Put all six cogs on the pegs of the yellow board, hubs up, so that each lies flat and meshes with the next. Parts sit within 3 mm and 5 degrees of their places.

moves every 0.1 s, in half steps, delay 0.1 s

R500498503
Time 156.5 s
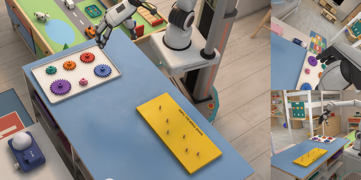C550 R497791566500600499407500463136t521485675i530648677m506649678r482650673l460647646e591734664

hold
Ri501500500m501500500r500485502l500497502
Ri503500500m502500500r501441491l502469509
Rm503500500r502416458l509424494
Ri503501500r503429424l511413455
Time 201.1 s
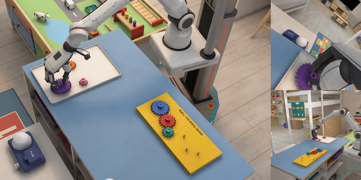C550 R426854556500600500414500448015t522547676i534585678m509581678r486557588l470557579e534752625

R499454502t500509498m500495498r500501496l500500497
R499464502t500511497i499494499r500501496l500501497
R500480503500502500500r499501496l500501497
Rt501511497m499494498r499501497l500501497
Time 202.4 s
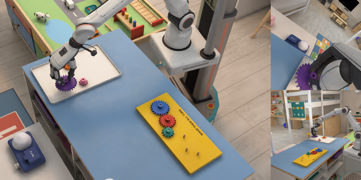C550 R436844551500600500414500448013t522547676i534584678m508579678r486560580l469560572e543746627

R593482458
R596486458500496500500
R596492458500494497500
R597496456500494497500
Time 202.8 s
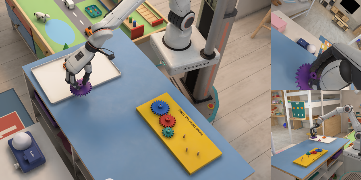C550 R456841541499600500416499447013t522547676i534584678m508579678r486560580l469560572e554741628

R594498457498494499500
R597498456498494499500
R596498458498494499500
R596496458498494499500
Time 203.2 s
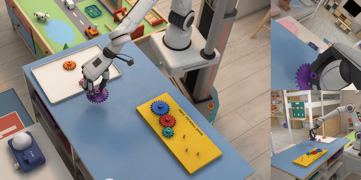C550 R479841530499600499418498443013t522547676i534584678m508579678r486560580l469560572e564738630

R596498458500494497500
R597498456500494500500
R597500456500494500500
R594496457498494499500
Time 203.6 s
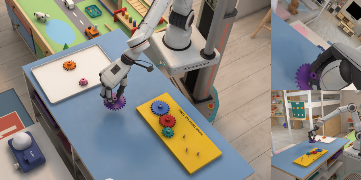C550 R498841521498600499420498440013t522547676i534584678m508579678r486560580l469560572e569737630

R593498458498494499500i498493497m500497498r499501499
R596498458500494497500
R596498458500494497500
R596498455498494499500
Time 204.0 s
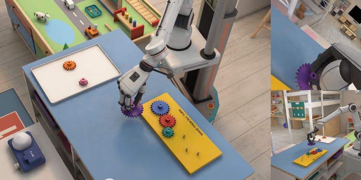C550 R518841511498600498423497436013t522547676i534584678m508579677r485561580l469560572e573737628

R594498457498494499500
R594498457498494499500
R596498458
R594498457498496499500
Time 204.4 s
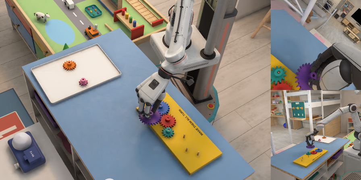C550 R539841501498600497426497433013t522547676i534584678m508579677r485561579l469560572e577738624

R594500457
R594498457498496499500
R587500459
R578502464
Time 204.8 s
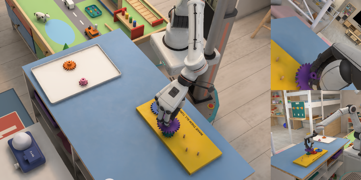C550 R563841490498600497427496431013t522547676i534584678m508579677r485561579l469560572e583742615

R562506472
R547510478
R531512486
R518510493
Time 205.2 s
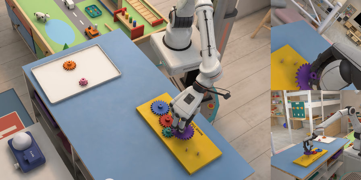C550 R575842485498600497427496431013t522547676i534584678m508579677r485561579l469560572e586744610

hold
R502498501
hold
hold
R499498502
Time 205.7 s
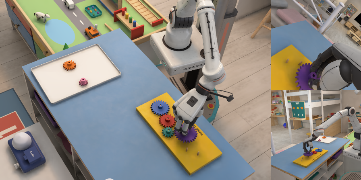C550 R577844483498600496427496431013t522547676i534584678m508579677r485561579l469560572e587745609

hold
R498498503
hold
R499498502
hold
R499498502
hold
R499502502503500500500
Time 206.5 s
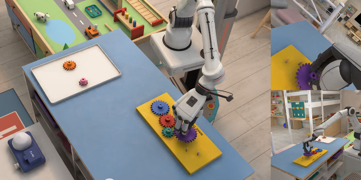C550 R577844483498600496427496431013t522547676i534584678m508579677r485561579l469560572e587745609

R499506502505502496500
R499508502t500511497i498492498m500498500
R499508502
R499510502
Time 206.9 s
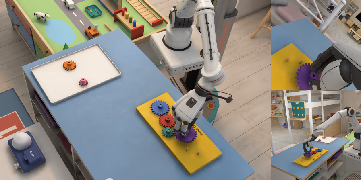C550 R577845483500600499427499432013t522547676i534584678m508579677r485561579l469560572e587746607

R499514502m500496498
R499518502
R500518503
R500518503
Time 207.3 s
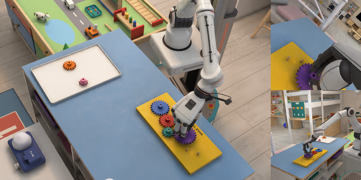C550 R577849483500600499427499432013t521547676i533584678m508580678r485561579l469560572e587746606

R500516503
R499512502
R499508502
hold
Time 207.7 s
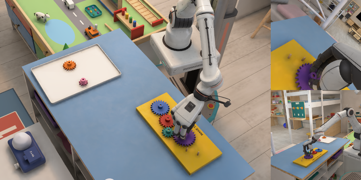C550 R577853483500600499427499432013t521547676i533584678m508580678r485561579l469560572e587747605

R500502503
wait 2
Rt501506499i499496499m500499500
R499500502t500501500i500500501m500500501
Rt500499500i500501500m500501500
R499498502t500499500i500502500m500502500
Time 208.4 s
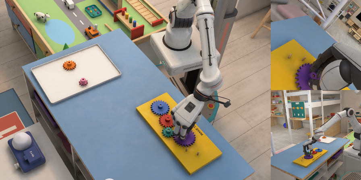C550 R577853483500600499427499432014t521546677i533584679m508580678r485561579l469560572e587747605

R500488503t500498499i500502499m500503499
R498474503t500497500i500503500m500503500
R489458507t500492500i500508500m500512500r500498505l501497503
R478452516t500491501i500509500m500513501l500498504
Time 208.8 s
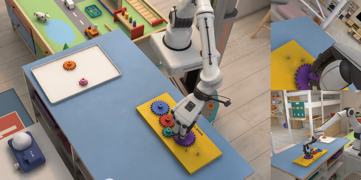C550 R576851484500600499427499432019t521544676i533587678m508582677r485561579l469560572e587747606

R457460530t500495500m500511500r500498510l501497508
R437478542500502500500r500499507l501499505
R421490553500506500500r500500505
R418496558500506500500r500500503l501500502
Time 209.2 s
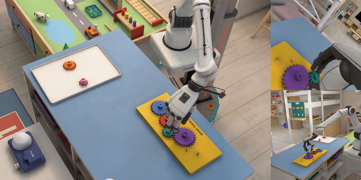C550 R567843489500600498426499432037t521537677i533596678m508596678r485558589l469556580e584742613

R413498559500508500500r500500503l500500502
R415498558503508500500l500500502
R413498559503510500500r500499502l500500502
R413498559502510501500l501500502
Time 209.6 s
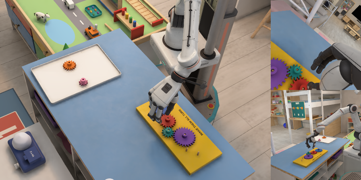C550 R547843503501600499422500437037t521537676i533596678m508596678r486558592l469556582e578738625

R413498559500510503500
R412498558502510501500l501499501
R412498558502510501500
R413498559502512501500
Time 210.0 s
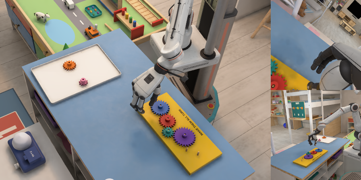C550 R530843514501600499419500442037t521537676i533596678m508596678r486557593l470556584e576736630

R416498559500512503500
R415498558500512503500
R415498558502510501500
R412498558502510501500
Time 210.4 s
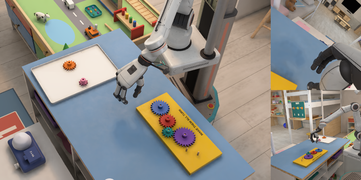C550 R511843527500600499414500449037t521537676i533596678m508596678r486557594l470555584e574735635

R413498559502512501500
R415498558500510503500
R415498558500510503500
R413498559502510501500
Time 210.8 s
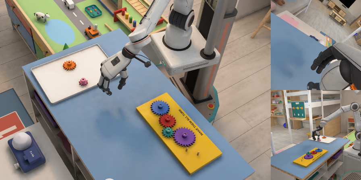C550 R492843539501600500410500456037t521537676i533596678m508596678r486557594l470555584e571735637

R415500558502508501500
R415506558499508502500
R416512556499506502500
R416518556500504503500
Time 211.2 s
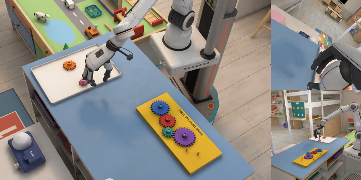C550 R473843552501600499408501461037t521537676i533596678m508596678r486557594l470555584e566736637

R428518550500504503500
R440516542
R457512530
R474508520
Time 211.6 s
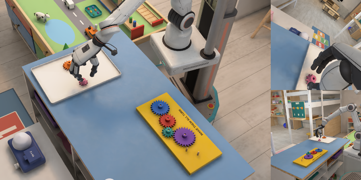C550 R457847562501600499407501464037t521537676i533596678m508596678r486557594l470555584e559738636

R487500510
hold
hold
hold
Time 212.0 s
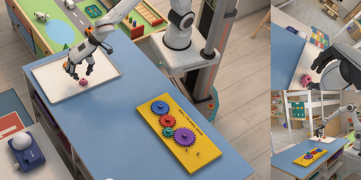C550 R453849565500600499407500464037t521537676i533596678m508596678r486557594l470555584e557738635

hold
hold
R503498502
hold
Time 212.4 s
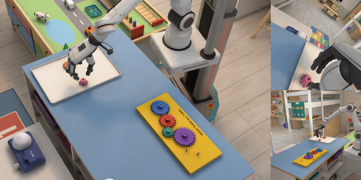C550 R453849565500600500407500464037t521537676i533596678m508596678r486557594l470555584e557738635

R503498502
hold
R502498501
R502500501t501502500i500497500m500498500
R503512502t501504500i500494500m500496500
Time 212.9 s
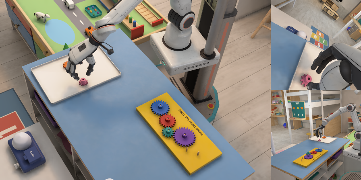C550 R453849565500600500407500464037t521537676i533596678m508596678r486557594l470555584e557738635

R504524501t500504500
R504532501t500504500i500494499m500496500
R503530502t500503500i500494500m500496500
R503522502t500503500i500495500m500496500
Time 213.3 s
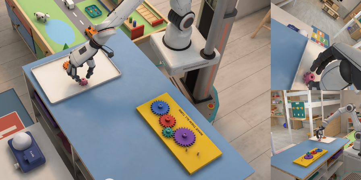C550 R454855565500600500407500464025t521542676i533588678m508590678r486557594l470555584e555739634

R502514501t500503500i500496500m501496500
Rt500504500i500494500m501496500
R500500503t500504500m500496500
Rt500504500i500495500m500495500
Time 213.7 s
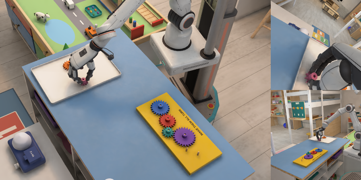C550 R454857565500600500407500464018t522545676i534583678m509586678r486557594l470555584e554740633

Rt500499500i500500499m500495500
Rm500499500
Rt501506499i499496499m500499499
Rt501512497i499494499m500498498r500500496l501501497
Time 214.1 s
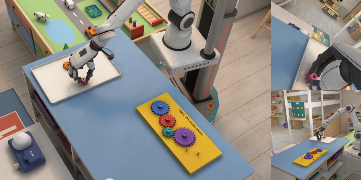C550 R454857565500600500407500464017t521544677i534582678m509583678r486557594l470555584e554740633

R502496501t501508498i499495499m500499499l501501496
R502488501t501508498i499495498m500498499r500500496
R502478501t501508498i499494498m499497499r500500496l501501496
R500464503t501509498r500501496
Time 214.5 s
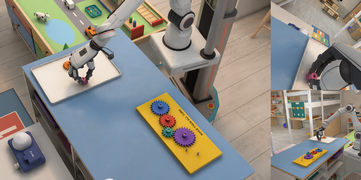C550 R454856565500600500407500464014t521547676i534581678m509583678r486557589l470556580e555739634

R500456503r500501496l500501497
R500456500r500501496l500501497
R502466501t502509498i498493498m500497499r500501496l500501497
R502480501r500501496l500501497
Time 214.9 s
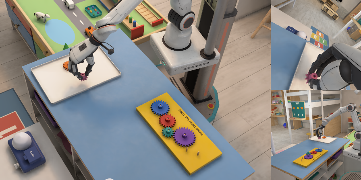C550 R454848565500600500407500464013t521547676i534581678m508583677r486558584l470558576e558738636

Rr500501497l500501497
Rt502510497r500501497
Rr499502498
R503498500t502511497i499492497
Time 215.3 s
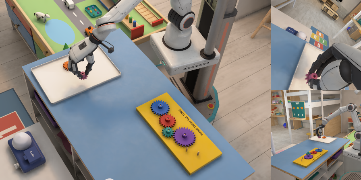C550 R454846565500600500407500464013t521547676i534581679m508583677r486559580l469559573e558738636

R513494493r499502499
R527490481
R544488469m500496498
R559486457500498500500t502512497i498492497
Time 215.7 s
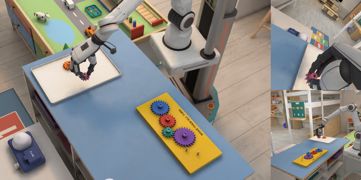C550 R458845561500600500407500464013t521548676i535580678m508583677r485561580l469559572e560737636

R572482447500496500500
R581482438500496500500
R586484435500494500500
R585488437498494499500
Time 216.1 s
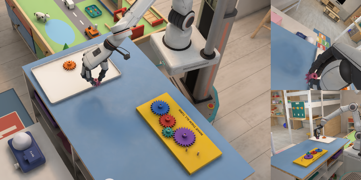C550 R476841547499600500408499461012t521547676i535580678m509582677r485561580l469559572e567736636

R586494435498492499500
R583498435500492497500
R586498435500492497500
R585498436498492499500
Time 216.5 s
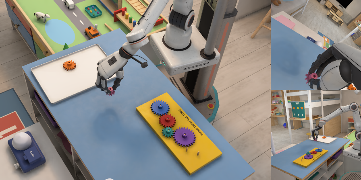C550 R492841534499600499410499457012t521547676i535580678m509582677r485561580l469559572e570736635

R585498436497492498500
R583498435497492498500
R584500434498490499500
R583500435498490499500
